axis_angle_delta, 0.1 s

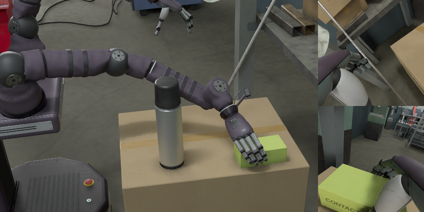R 843 -370 634, 43 -16 -89, 0 -98 17, 100, tips 15 -16 139, 21 99 141, 4 99 141, -12 100 136, -28 103 121. L 648 153 890, 0 0 -100, -100 0 0, 114, tips 15 24 137, 21 -109 141, 4 -109 140, -13 -110 136, -28 -111 118. Camera 397 -1625 1600, 8 86 -51, 99 -14 -7

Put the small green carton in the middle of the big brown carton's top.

right position: 0.4 -0.1 0.1; rotation: -0.25 -0.87 0.42 2.3; gripper: 10.0; thumb: 0.0 0.0 0.0; index: 0.0 0.0 0.0; middle: 0.0 0.0 0.0; ring: 0.0 0.0 0.0
left position: 0.0 0.0 0.0; rotation: 0.03 -1.00 0.02 0.1
